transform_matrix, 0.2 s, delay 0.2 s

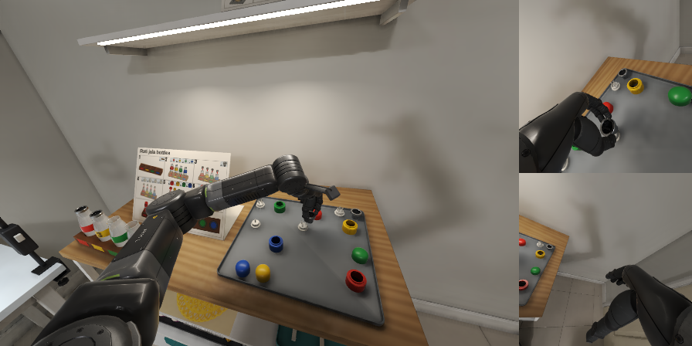R 449 -159 408, 0 0 -100, 100 0 0, 96, tips 15 -12 123, 21 106 124, 4 106 125, -13 107 122, -28 104 102. L 563 246 91, 0 0 -100, -100 2 0, 29, tips 15 -24 124, 24 -67 125, 6 -68 125, -10 -42 56, -22 -42 51. Base. Camera 126 59 510, 65 58 -49, 63 -77 -8
right matrix: 0.002 1.000 0.000 0.449 1.000 -0.002 0.000 -0.159 0.000 0.000 -1.000 0.408; gripper: 0.096; thumb: 0.015 -0.012 0.123; index: 0.021 0.106 0.124; middle: 0.004 0.106 0.125; ring: -0.013 0.107 0.122; little: -0.028 0.104 0.102
left matrix: -0.019 -1.000 0.003 0.563 -1.000 0.019 0.001 0.246 -0.001 -0.003 -1.000 0.091; gripper: 0.029; thumb: 0.015 -0.024 0.124; index: 0.024 -0.067 0.125; middle: 0.006 -0.068 0.125; ring: -0.010 -0.042 0.056; little: -0.022 -0.042 0.051
base: 0.000 0.000 0.000

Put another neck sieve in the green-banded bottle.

right matrix: 0.002 1.000 0.001 0.448 1.000 -0.002 -0.001 -0.157 -0.001 0.001 -1.000 0.408
left matrix: -0.061 -0.998 -0.005 0.494 -0.998 0.061 -0.003 0.327 0.003 0.004 -1.000 0.117; gripper: 0.014; thumb: 0.016 -0.038 0.121; index: 0.023 -0.060 0.123; middle: 0.006 -0.061 0.123; ring: -0.010 -0.043 0.056; little: -0.021 -0.041 0.052
